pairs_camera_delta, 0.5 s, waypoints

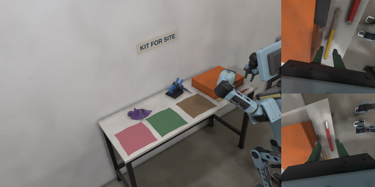R 918 -125 1867, 6 74 66, 53 54 -65, 45. L 715 2 1878, 4 73 68, 52 56 -64, 30. Base. Camera 1213, -13 -82 -56

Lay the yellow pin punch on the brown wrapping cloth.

R: position x=+0 y=+0 z=+0 | L: position x=+4 y=+18 z=+18 rotation rx=-0.6 ry=+0.8 rz=+0.1
